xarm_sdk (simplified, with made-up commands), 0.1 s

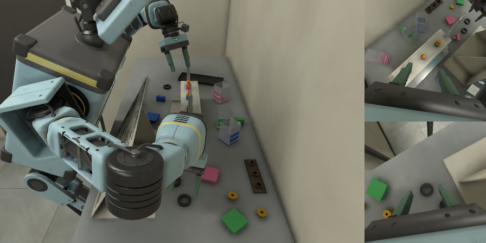R 393 -272 61, -9 -33 -94, -97 26 0, 64. L 381 212 240, 27 -39 -88, -83 -56 -1, 64. Base. Camera 389 -760 690, 0 80 -60, 100 0 0
right.set_servo_cartesian([393.0, -271.7, 61.4, -179.9, -19.8, -105.0])
right.set_gripper_position(496)
left.set_servo_cartesian([380.8, 212.0, 239.7, -179.4, -28.6, -56.5])
left.set_gripper_position(496)
base.move(0.0, 0.0, 0.0)

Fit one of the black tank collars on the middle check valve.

right.set_servo_cartesian([392.9, -271.6, 61.2, -179.9, -19.9, -105.0])
left.set_servo_cartesian([367.1, 263.2, 238.2, -179.4, -23.9, -50.0])
base.move(-0.2, 0.2, 0.0)
